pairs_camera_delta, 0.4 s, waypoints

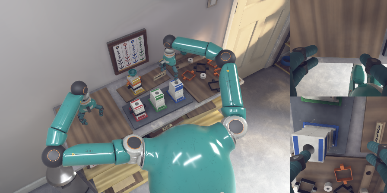R 149 -143 1332, 8 64 77, -59 -59 55, 94, tips 0 -56 145, 12 55 147, -12 55 147. L -277 113 1153, 8 63 77, 88 -40 24, 70, tips 0 45 145, 12 -43 147, -12 -43 147. Base. Camera 1117, -8 -64 -77

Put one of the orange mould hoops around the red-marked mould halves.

R: position x=+115 y=-59 z=+78 rotation rx=-0.1 ry=-2.8 rz=-3.9 grip=+1 thumb thumb_x=+0 thumb_y=-1 thumb_z=+0 index index_x=+0 index_y=+0 index_z=+0 middle middle_x=+0 middle_y=+0 middle_z=+0 | L: position x=+0 y=+0 z=+0 rotation rx=-0.1 ry=+0.0 rz=+0.0 grip=+1 thumb thumb_x=+0 thumb_y=+1 thumb_z=+0 index index_x=+0 index_y=+0 index_z=+0 middle middle_x=+0 middle_y=+0 middle_z=+0 | base forward=+0 left=+0 turn_left=+0.0
